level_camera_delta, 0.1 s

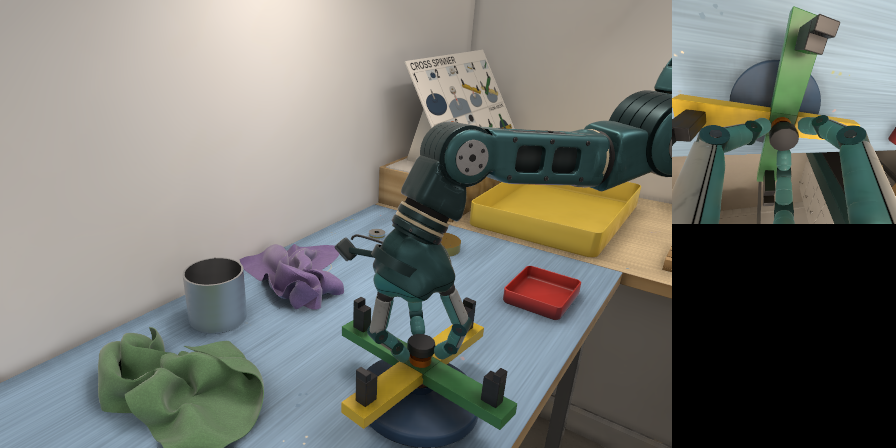R 105 391 539, 15 99 8, 87 -17 45, 38, tips 0 -27 152, 24 14 152, -23 14 152. Camera 487, 0 39 92, 100 0 0

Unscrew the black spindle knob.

R501501500500490500494t500504500i497498500m501499500
